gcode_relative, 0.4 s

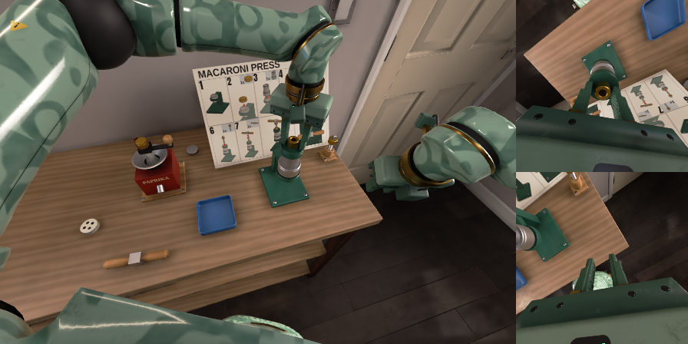R 437 -196 1008, 35 3 -94, 12 -99 1, 26. L 507 0 1044, 1 -1 -100, 28 96 0, 35. Base. Camera 135 14 1382, 61 12 -78, 19 -98 0

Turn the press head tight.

T2 G91 G1 X-1.2 Y0.9 Z-0.5 A-0.2 B0.2 C39.0 S35.2
